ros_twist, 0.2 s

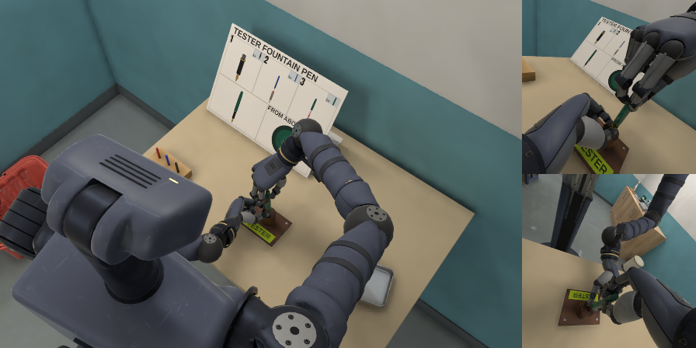R 492 5 144, 0 1 -100, -80 60 0, 6, tips 16 38 123, 23 58 124, 6 60 125, -10 43 56, -22 42 51. L 486 14 64, 58 -64 -50, -74 -67 -1, 0, tips 15 -39 123, 16 -56 125, 7 -45 63, -10 -43 56, -22 -42 51. Base. Camera -85 -262 1274, 47 24 -85, 45 -89 0

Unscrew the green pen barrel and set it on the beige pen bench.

right_twist: {linear: {x: -0.002, y: 0.002, z: 0.001}, angular: {x: 0.05, y: -0.01, z: 2.02}}
right_gripper: {position: 0.000}
right_thumb: {thumb_x: 0.000, thumb_y: 0.000, thumb_z: 0.000}
right_index: {index_x: 0.000, index_y: 0.000, index_z: 0.000}
right_middle: {middle_x: 0.000, middle_y: 0.000, middle_z: 0.000}
right_ring: {ring_x: 0.000, ring_y: 0.000, ring_z: 0.000}
right_little: {little_x: 0.000, little_y: 0.000, little_z: 0.000}
left_twist: {linear: {x: 0.000, y: 0.000, z: 0.000}, angular: {x: 0.00, y: 0.00, z: 0.00}}
left_gripper: {position: 0.000}
left_thumb: {thumb_x: 0.000, thumb_y: 0.000, thumb_z: 0.000}
left_index: {index_x: 0.000, index_y: 0.000, index_z: 0.000}
left_middle: {middle_x: 0.000, middle_y: 0.000, middle_z: 0.000}
left_ring: {ring_x: 0.000, ring_y: 0.000, ring_z: 0.000}
left_little: {little_x: 0.000, little_y: 0.000, little_z: 0.000}
cmd_vel: {linear: {x: 0.000, y: 0.000}, angular: {z: 0.00}}
